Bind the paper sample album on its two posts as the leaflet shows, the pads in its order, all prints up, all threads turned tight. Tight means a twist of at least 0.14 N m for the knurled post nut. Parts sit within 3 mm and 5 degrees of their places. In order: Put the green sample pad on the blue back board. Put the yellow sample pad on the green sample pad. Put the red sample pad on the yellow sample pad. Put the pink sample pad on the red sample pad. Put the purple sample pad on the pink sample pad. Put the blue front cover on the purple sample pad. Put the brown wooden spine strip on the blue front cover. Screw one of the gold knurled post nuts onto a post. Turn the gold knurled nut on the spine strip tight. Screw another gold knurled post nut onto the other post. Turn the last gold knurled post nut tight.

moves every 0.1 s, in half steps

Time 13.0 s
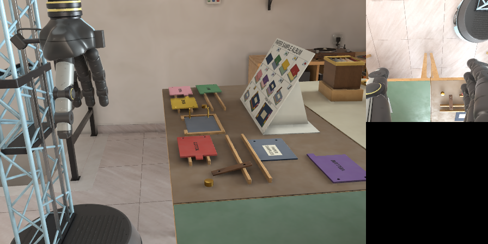C520 R443552417500600500499500600153t500408676i530590678m500590678r470590678e394392470

hold
R500504500
R500516500e500516500
R500532500e500532500
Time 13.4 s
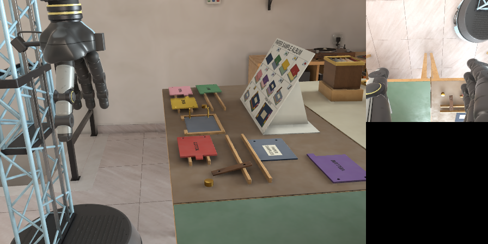C520 R443554417500600500499500600153t500408676i530590678m500590678r470590678e394393470

R500548502e502546500
R500552502e501550498
R500548502e501548498
R500542500e500542500
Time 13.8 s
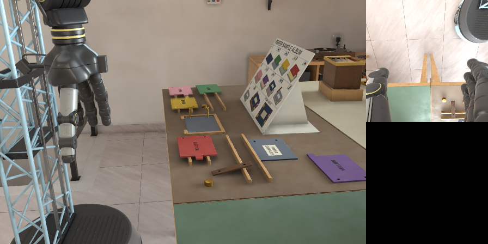C520 R443564417500600500499500600153t500408676i530590678m500590678r470590678e394403470

R500542500e500542500
R500542500e500542500
R500540500e500540500
R500538500e500538502
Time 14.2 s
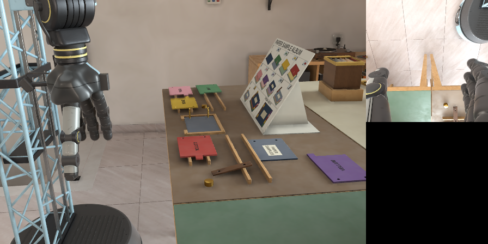C520 R443573417500600500499500600153t500408676i530590678m500590678r470590678e395412470

R500534502e499536502
R500522502e497526505
hold
hold
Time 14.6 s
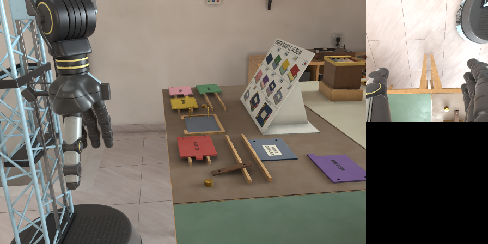C520 R443577417500600500499500600153t500408676i530590678m500590678r470590678e394417470

hold
hold
hold
Ri500502499r500502499
Ri500510495r500510495
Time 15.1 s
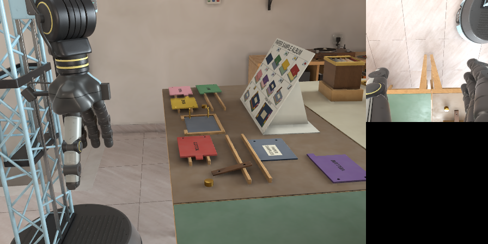C520 R443577417500600500499500600153t500408676i530590678m500590678r470590678e394417470

Ri500520490r500520490
Ri500523487r500523487
Ri500524484r500524484
hold
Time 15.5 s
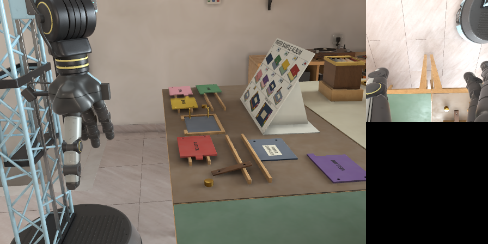C520 R443577417500600500499500600153t500407676i530615665m500590678r470615665e394417470

Ri500510492r500510492
hold
hold
R505500519500494500500t500503500m500497500
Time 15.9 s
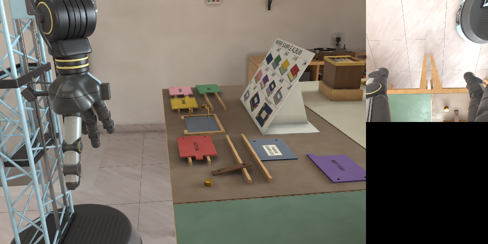C520 R443577417500600500499500600153t500407676i530624657m500590678r470624657e394417470

R511498545500488500500t500507500m500494500
R520498577500480500500t500509500m500491500
R526496601500472500500t500510500m500490500
R532496616500468500500t500510499m500490499
